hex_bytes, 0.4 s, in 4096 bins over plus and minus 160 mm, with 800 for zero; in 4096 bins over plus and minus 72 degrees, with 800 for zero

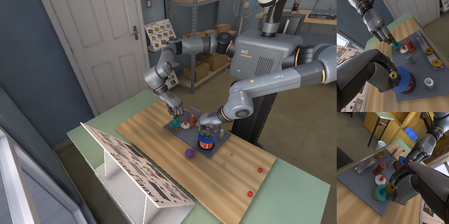R -2 556 651, -1 100 -1, 81 1 -59, 28, tips 17 25 124, 26 69 125, 6 70 124, -13 40 67. L 139 552 514, 1 100 0, 88 -1 -48, 18, tips 16 -30 123, 25 -64 124, 6 -64 124, -13 -40 62. Base. Camera 662, -4 64 77, 100 6 0

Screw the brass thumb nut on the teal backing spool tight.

8088038037F7802651CC47FB8387EF8027E27F58007D6807800800800800800800800800800F777F585D82B8007D48178007DC8127FF7F37D4800800800
